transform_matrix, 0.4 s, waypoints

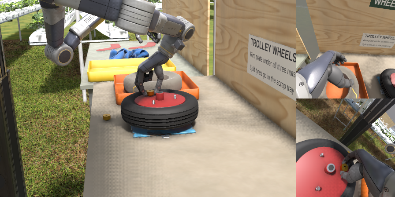R 421 -21 107, -1 0 -100, -100 0 1, 20, tips 16 29 124, 24 65 125, 6 64 124, -10 40 64, -21 39 58. L 460 313 241, 23 -64 -73, -96 -27 -6, 65, tips 15 -7 124, 21 -87 125, 4 -87 126, -13 -87 122, -28 -89 109. Base. Camera 291 -1253 457, 9 95 -29, 99 -11 -3
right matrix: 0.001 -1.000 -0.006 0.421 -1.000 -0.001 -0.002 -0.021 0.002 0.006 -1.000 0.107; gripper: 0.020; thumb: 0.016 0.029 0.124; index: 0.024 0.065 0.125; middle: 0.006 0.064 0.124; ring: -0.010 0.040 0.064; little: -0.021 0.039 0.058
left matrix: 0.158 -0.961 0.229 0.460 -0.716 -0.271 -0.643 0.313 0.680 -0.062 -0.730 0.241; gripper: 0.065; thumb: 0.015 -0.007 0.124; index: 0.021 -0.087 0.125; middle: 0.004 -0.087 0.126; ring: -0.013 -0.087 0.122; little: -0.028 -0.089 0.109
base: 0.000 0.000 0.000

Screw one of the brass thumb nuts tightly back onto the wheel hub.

right matrix: -0.673 -0.740 -0.003 0.420 -0.740 0.673 -0.002 -0.022 0.004 0.001 -1.000 0.106; gripper: 0.005; thumb: 0.018 0.057 0.113; index: 0.021 0.049 0.120; middle: 0.005 0.051 0.119; ring: -0.010 0.040 0.061; little: -0.020 0.039 0.055
left matrix: 0.158 -0.961 0.229 0.460 -0.717 -0.271 -0.643 0.312 0.679 -0.062 -0.731 0.241; middle: 0.004 -0.088 0.126
